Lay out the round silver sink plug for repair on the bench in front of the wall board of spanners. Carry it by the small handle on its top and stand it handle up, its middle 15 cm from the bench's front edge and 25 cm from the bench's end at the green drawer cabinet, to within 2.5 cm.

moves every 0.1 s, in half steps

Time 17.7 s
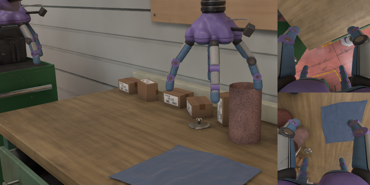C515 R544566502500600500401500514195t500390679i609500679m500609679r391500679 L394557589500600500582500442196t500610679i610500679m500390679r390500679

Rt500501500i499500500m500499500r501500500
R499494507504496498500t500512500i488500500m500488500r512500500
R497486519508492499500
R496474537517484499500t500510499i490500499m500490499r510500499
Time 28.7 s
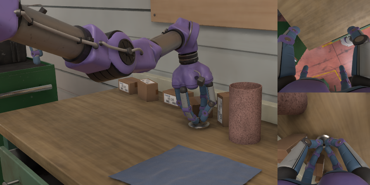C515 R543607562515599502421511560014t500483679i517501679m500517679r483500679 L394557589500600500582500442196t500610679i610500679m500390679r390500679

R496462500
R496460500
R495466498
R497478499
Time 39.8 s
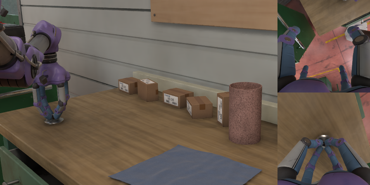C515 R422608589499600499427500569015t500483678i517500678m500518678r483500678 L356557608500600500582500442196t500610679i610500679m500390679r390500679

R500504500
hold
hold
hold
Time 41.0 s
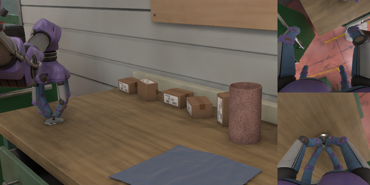C515 R422606589499600500427500569033t500473678i526500678m500526678r474500678 L356557608500600500582500442196t500610679i610500679m500390679r390500679

R500460500i517500501r482500501
R501438502
R501424502
R500422500
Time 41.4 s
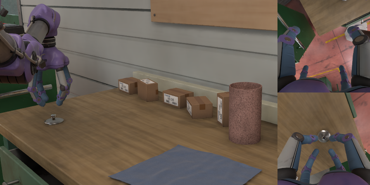C515 R422593589499600500428500569059t500460679i539500679m500539679r461500679 L356557608500600500582500442196t500610679i610500679m500390679r390500679

R500432500m500501500
R500448500
R502472499
hold
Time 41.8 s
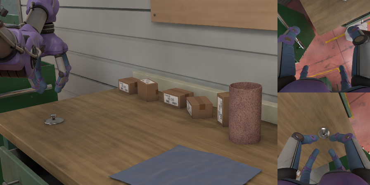C515 R422583589499600500428500569060t500460679i539500679m500540679r461500679 L356557608500600500582500442196t500610679i610500679m500390679r390500679

R500500500
hold
hold
hold
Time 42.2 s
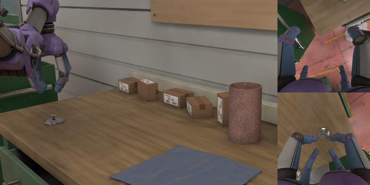C515 R422583589499600500427500569060t500460679i539500679m500540679r461500679 L356557608500600500582500442196t500610679i610500679m500390679r390500679

hold
hold
hold
hold
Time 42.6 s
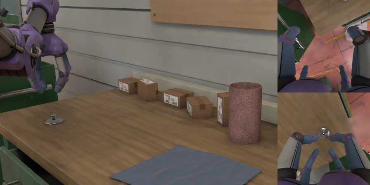C515 R422583589499600500427500569060t500460679i539500679m500540679r461500679 L356557608500600500582500442196t500610679i610500679m500390679r390500679

hold
hold
hold
hold
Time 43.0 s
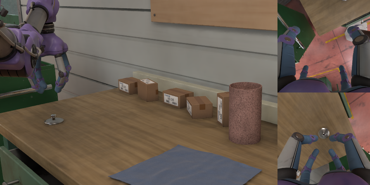C515 R422583589499600500427500569060t500460679i539500679m500540679r461500679 L356557608500600500582500442196t500610679i610500679m500390679r390500679

done
